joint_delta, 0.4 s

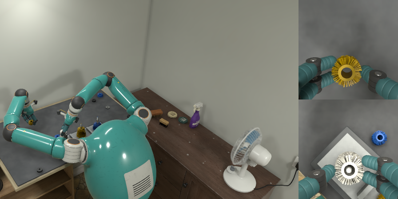R joints 132 27 -71 113 -88 79 -17, 317 151 151, 26 27 -93, 72 -69 0, 33, tips 0 -25 145, 12 25 146, -12 25 146. L joints 100 64 -65 79 -81 88 -127, 592 230 74, 6 -17 -98, -96 -27 -1, 29, tips 0 23 145, 12 -23 146, -12 -23 146. Torso joints 432. Base. Camera -915 769 1323, 57 -61 -56, -67 -73 11

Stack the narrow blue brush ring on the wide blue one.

R482599528510552524410525t500487500i500512501m500512501 L526549504677534501642485t500489496i500508498m500509497 B500500500
